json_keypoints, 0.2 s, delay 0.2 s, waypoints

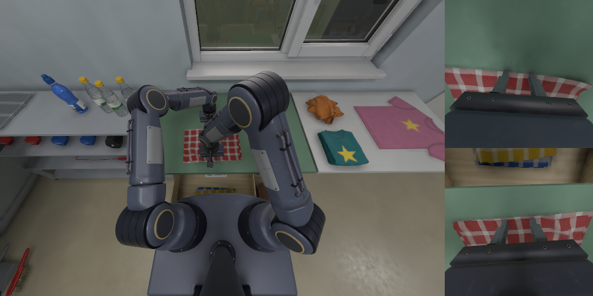R 375 49 783, 5 0 -100, -7 100 0, 44. L 585 66 773, -5 -1 -100, 8 -100 0, 41. Base. Head 0 60. Camera 39 1 1481, 50 0 -87, 0 -100 0
{"right": {"points": [368.8, 48.9, 903.2, 377.1, 17.0, 783.4, 372.6, 81.1, 783.3]}, "left": {"points": [590.5, 67.0, 893.4, 587.1, 36.3, 773.5, 582.5, 96.6, 773.5]}, "base": [0.0, 0.0, 0.000], "head": [0.000, 1.050]}

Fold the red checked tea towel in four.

{"right": {"points": [368.8, 49.0, 903.4, 377.2, 17.0, 783.6, 372.6, 81.1, 783.5]}, "left": {"points": [591.0, 66.6, 890.7, 586.7, 42.4, 770.8, 582.4, 90.1, 770.9]}, "base": [-0.5, 0.0, 0.000], "head": [0.000, 1.046]}
